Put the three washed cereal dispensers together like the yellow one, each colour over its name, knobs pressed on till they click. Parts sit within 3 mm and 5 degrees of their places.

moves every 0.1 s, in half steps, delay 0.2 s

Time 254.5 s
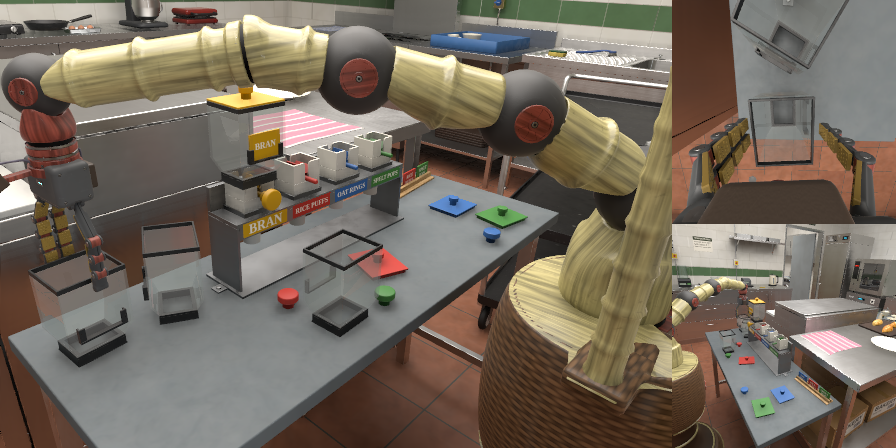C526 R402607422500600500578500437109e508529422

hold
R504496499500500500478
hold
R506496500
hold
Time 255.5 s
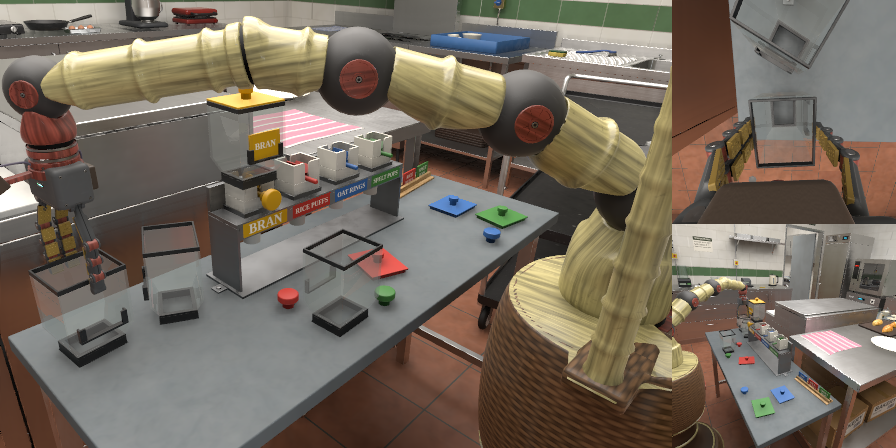C526 R402607422500600500578500437090e508529422

R506496500500500500496
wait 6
R507490499
R510480496
R520464486
R533450474500500503500
R552440456
R565436443
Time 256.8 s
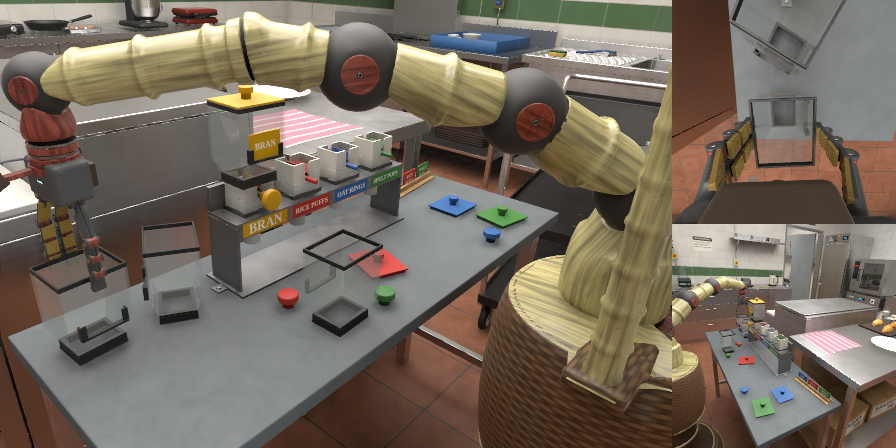C526 R404603420500600500578500437090e511522421

R573436435
R576440432500502497500
R577442436
R577442445
R578444469
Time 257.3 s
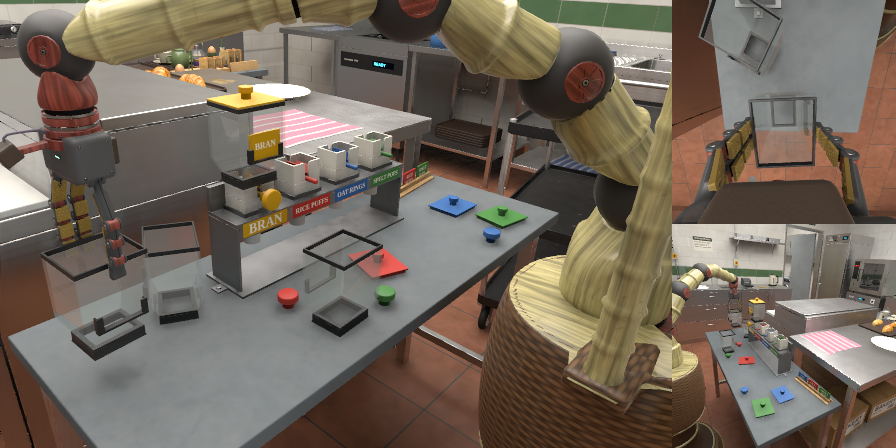C526 R420589405499600500577501436090e526500414

R579448496
R580454531499502499500
R580458559
R579460576
R578462580
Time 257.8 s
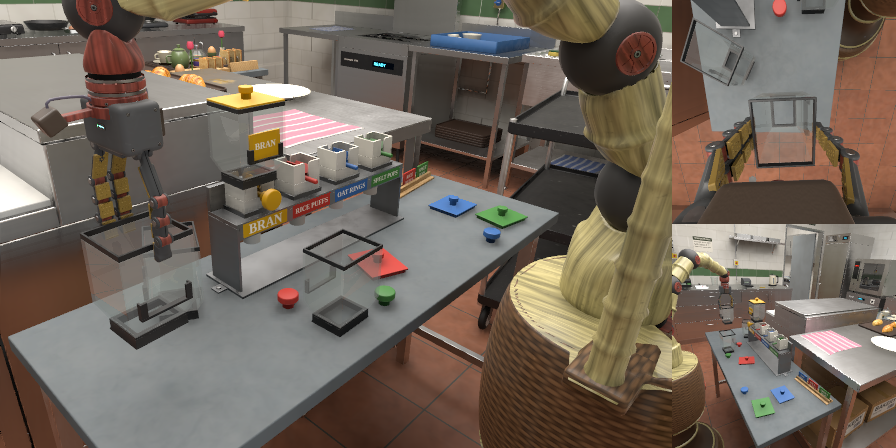C526 R440578403499600500577501436090e544483415

R579464582501502499500
R579464582
R579462582
R579462585
R579464585501502499500
